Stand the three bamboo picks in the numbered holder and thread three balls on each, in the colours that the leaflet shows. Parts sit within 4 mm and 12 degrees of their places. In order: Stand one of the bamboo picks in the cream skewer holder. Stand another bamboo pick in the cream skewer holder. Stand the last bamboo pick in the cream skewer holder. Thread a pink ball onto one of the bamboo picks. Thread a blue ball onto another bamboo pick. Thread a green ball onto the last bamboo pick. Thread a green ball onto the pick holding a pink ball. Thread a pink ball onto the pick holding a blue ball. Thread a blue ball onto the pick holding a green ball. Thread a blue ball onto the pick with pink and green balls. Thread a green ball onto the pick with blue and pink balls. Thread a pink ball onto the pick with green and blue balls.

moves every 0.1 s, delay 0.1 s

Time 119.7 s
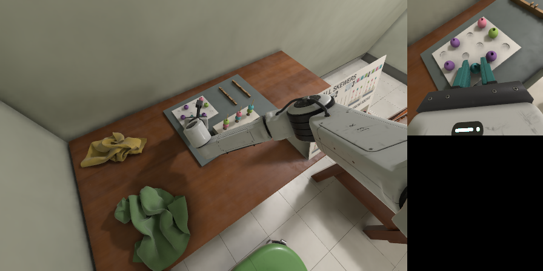C560 R490659371494564576600500508026e565580313 E470560

hold
R500500500500500500497
hold
hold
R501485499e505490506
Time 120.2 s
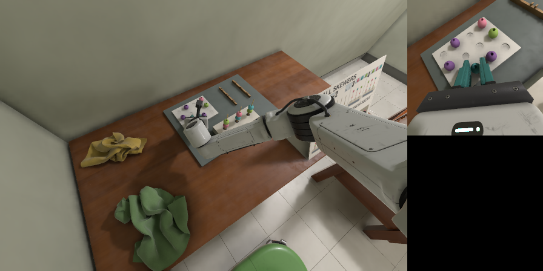C560 R490659371494564576600500508022e565580313 E470560

R503470498
R512458495
R522455490
R531456486
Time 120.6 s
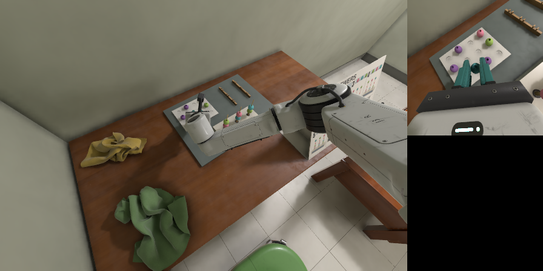C560 R493646369494564576600500508022e571575316 E470560

R536460483
R540464481
R542467480
R540474481
